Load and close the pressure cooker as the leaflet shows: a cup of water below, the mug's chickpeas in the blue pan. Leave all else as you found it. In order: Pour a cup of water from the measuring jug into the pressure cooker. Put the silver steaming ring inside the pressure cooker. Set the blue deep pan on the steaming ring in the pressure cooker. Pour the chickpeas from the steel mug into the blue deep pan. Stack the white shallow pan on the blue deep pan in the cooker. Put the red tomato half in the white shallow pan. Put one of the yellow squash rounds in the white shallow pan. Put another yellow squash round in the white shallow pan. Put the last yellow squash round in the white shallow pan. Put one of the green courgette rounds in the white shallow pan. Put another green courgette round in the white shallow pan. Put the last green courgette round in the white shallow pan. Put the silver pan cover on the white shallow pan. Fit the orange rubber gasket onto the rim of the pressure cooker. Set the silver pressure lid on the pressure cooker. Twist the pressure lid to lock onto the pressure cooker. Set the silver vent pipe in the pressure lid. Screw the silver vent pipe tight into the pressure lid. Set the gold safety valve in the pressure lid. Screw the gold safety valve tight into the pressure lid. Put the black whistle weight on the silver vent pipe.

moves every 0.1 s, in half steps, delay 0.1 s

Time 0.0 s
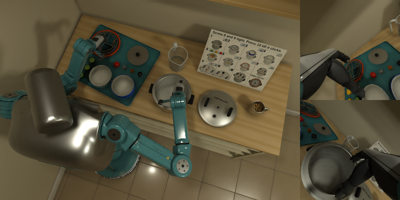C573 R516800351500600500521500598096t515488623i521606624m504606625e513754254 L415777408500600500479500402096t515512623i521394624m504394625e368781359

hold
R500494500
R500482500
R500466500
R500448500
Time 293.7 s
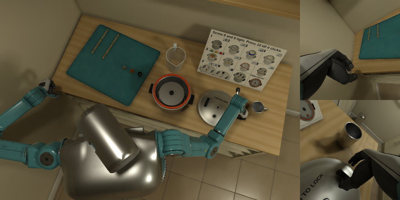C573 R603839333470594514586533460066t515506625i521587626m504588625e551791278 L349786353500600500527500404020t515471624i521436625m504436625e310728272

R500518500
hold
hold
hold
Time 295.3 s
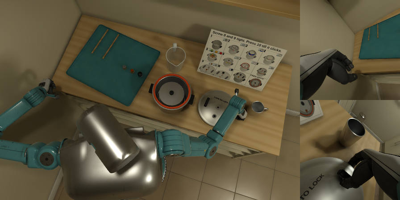C573 R603842333471595514586532460051t516513624i521579625m504580625e550792279 L349786353500600500527500404020t515471624i521436625m504436625e310728272

hold
Ri500484498
hold
hold
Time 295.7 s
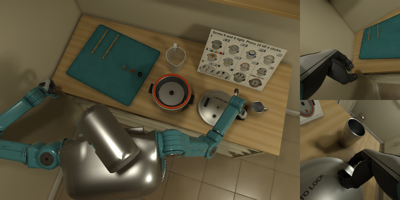C573 R603842333472595513586531460050t516513624i521579625m504579625e550792279 L349786353500600500527500404020t515471624i521436625m504436625e310728272

hold
hold
R500494500e508494497
R500486500
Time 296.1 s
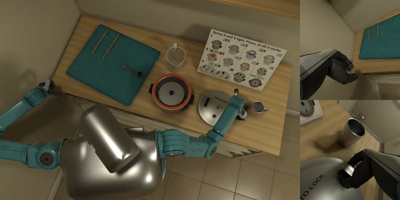C573 R603842333472595513586531460050t516513624i521579625m504579625e551791278 L349786353500600500527500404020t515471624i521436625m504436625e310728272

R500468500
R500450500
R500432500
R502422501
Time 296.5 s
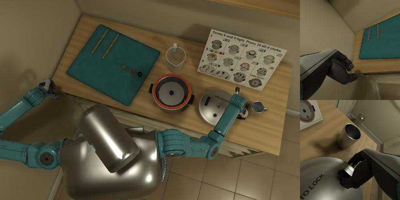C573 R603835333472595513586531460051t516513624i521579625m504579625e552790278 L349786353500600500527500404020t515471624i521436625m504436625e310728272

R502418501
R500420500
R500432500
R500454500
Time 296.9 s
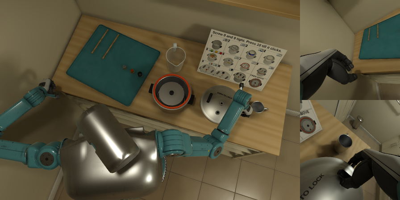C573 R603817333472595513586531460050t516513624i521579625m504579625e556786279 L349786353500600500527500404020t515471624i521436625m504436625e310728272

R500474500
Rt500519498
hold
hold
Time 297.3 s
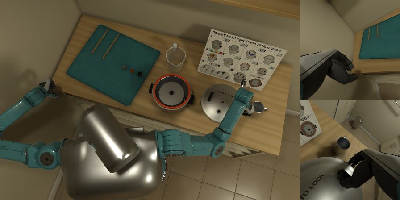C573 R603814333472595513586531460051t516513624i521579625m504579625e557786279 L349786353500600500527500404020t515471624i521436625m504436625e310728272

L510500502501502498500t500506500i500494500m500494500
R500496500502500505500 L524502505t500512500i500488500m500488500
L547502511500506496500t500516500i500484500m500484500
L569502516499510493500t500518500i500482500m500482500
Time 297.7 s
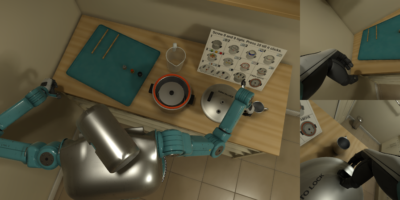C573 R603814333471595513586532460051t516513624i521579625m504579625e557785280 L353786353501600500526500403035t515478624i521428625m504428625e310728273

L587502519499512491500t500516500i500484500m500485500
L598502519500512489500i500490500m500490500
L605504519501514487500e533480583
L606504520501514487500e540482586
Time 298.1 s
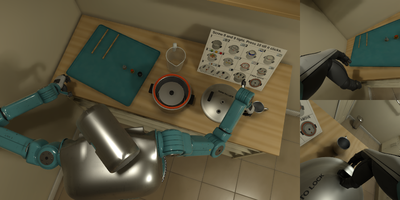C573 R603814333471595513586532460051t516513624i521579625m504579625e557785280 L375787358508600499516498401071t515496624i521410625m504410625e316723292

L607502518500514489500e542484582
L608502517500514489500e547492580
L606504516501514487500e553500576
L607504514501514487500e553502572
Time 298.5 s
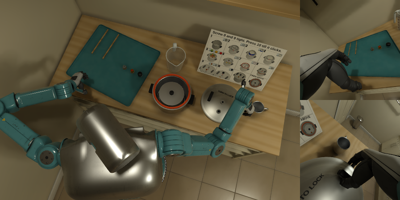C573 R603814333471595513586532460051t516513624i521579625m504579625e557786280 L395787361515599498507497400072t515497624i521410625m504410625e323721305

L606504509501514487500e559504566
L607502508501514487500e563504563
Re503498497 L607502508501514487500
L606502509500514489500
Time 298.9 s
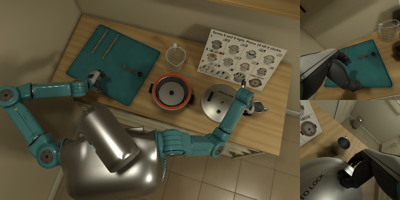C573 R603814333471595513586532460051t516513624i521579625m504579625e558786280 L418788363523597496496497400072t515497624i521410625m504410625e336721320

L608502510500514489500
L606506509501514487500
L608504512501514487500
L607502514501514487500e577518534
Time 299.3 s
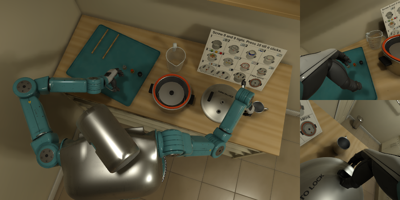C573 R603814333471595513586532460051t515513624i521579625m504579625e558785279 L442789365530595493486498401072t515497624i521410625m504410625e351725330

L607504514501514487500e581516529
L603502512500512489500
L592504512500512489500
L580502511502510490500
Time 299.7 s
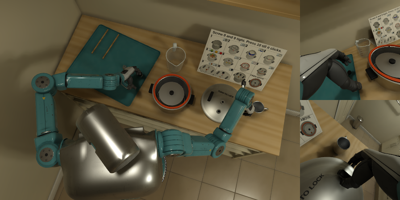C573 R603814333471595513586532460051t516513624i521579625m504579625e558785279 L464789368537592489476498403072t515497624i521410625m504410625e368728337

L557502508501508492500
Rt499519497 L534500506
L514500502
Le502494501
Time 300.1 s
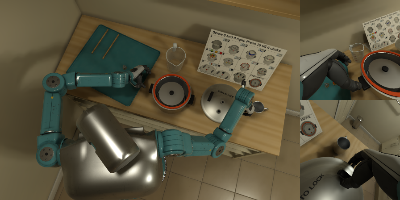C573 R603814333471595513586532460051t515513624i521579625m504579625e558785279 L476790370540591488471500404072t515497624i521410625m504410625e378732339

hold
hold
hold
hold
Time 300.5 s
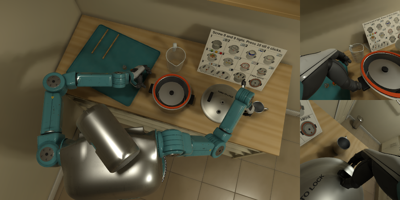C573 R603814333471595513586532460051t514513624i521579625m504579625e558785279 L476790370540591488472500404072t515497624i521410625m504410625e378731339

R498486499
R497472501501498503500e516482492
R489450506503492503500t501518498e546450472
R475436513502484505500e559428462
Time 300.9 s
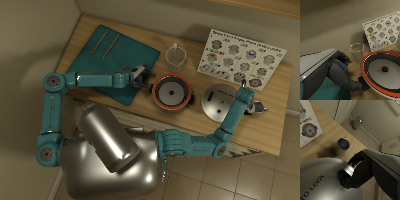C573 R603811334471595513586532461051t514513624i521579625m504579625e559784279 L476790370540591488472500404072t515497624i521410625m504410625e378731339

R456442523500474504500e547438476
R443456533500466504500e529458493
R437466537501462503500e524464499
R437468537503460503500e526456500
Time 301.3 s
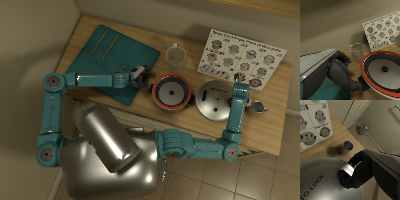C573 R593800339469595507592532479051t515513624i521579625m504579625e569772274 L476790370540591488472500404072t515497624i521410625m504410625e378731339

R437472537502460505500e527448503
R435476536502462505500e523454512
R435478536503462503500
R437480537500462504500
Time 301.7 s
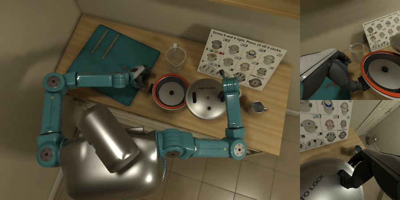C573 R580795346468595499595532506051t515513624i521579625m504579625e574762274 L476790370540591488472500404072t515497624i521410625m504410625e378731339

R437482537500462504500
R437486537502462505500
R435488536503460503500
R435490538501460503500
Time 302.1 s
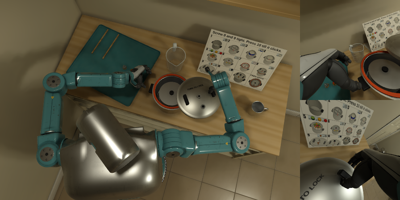C573 R565792354470595490588531536051t515513624i521579625m504579625e577755282 L476790370540591488472500404072t515497624i521410625m504410625e378731339

R435492538500462504500
R437494537500462504500
R443498533500466504500e502452542
R449498529500470504500e490500539
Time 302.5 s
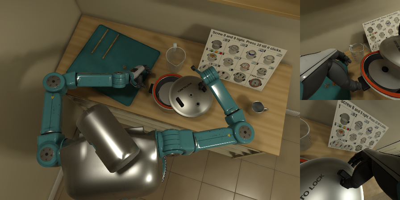C573 R553792361474595483577531556051t515513624i521579625m504579625e578747288 L476790370540591488472500404072t515497624i521410625m504410625e378731339

R448498531500470504500e478546543
R441502534499466502500e470558551
R435502536499462502500t502519498
R435502536498462504500
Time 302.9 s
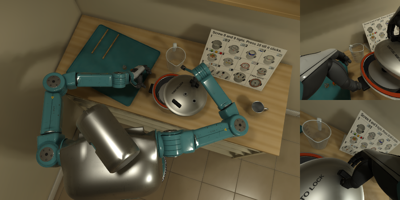C573 R542793367479595478561531573051t515513624i521579625m504579625e575752296 L476790370540591488472500404072t515497624i521410625m504410625e378731339

R435502536497462503500
R435504536497462501500
R433504535499462502500
R434506533499462502500
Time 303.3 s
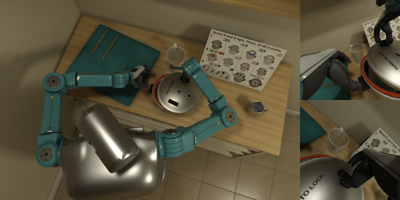C573 R526794376487595472535531588051t516513624i521579625m504579625e565762310 L476790370540591488472500404072t515497624i521410625m504410625e378731339

R437506532499464502500
R445504529499468502500
R456504523497474501500
R470502514497482501500
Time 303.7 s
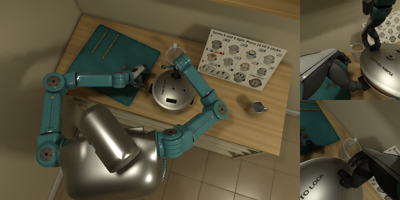C573 R516796381493595471515530594051t516513624i521579625m504579625e559765317 L475790370540591488472500404072t515497624i521410625m504410625e378731339

R484500508497490501500 L500500500
hold
hold
hold
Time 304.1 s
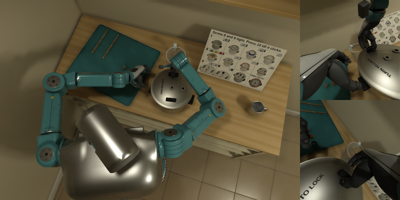C573 R513796383495595470509530595051t516513624i521579625m504579625e556766319 L476790370540591488472500404072t515497624i521410625m504410625e378731339

R500496500496500500500t500519497i499483497
hold
hold
R501496498496500498500
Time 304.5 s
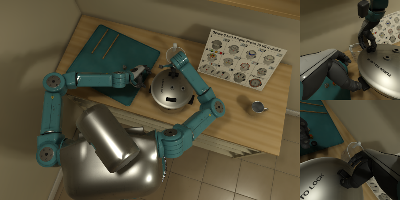C573 R513796383495595470509531595051t516513624i521579625m504579625e556766320 L476790370540591488472500404072t515497624i521410625m504410625e378731339

hold
hold
R500504500 L500512500
R500512500 L501526498
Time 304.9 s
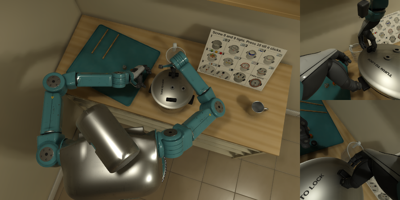C573 R513796383496595469509531595051t516513624i521579625m504579625e556766320 L476790370540591488472500404072t515497624i521410625m504410625e378731339

R500520500 L503548499
R499522497496500498500 L504562500
R499520497 L504572500
R500514500498500499500 L505570498e515546495
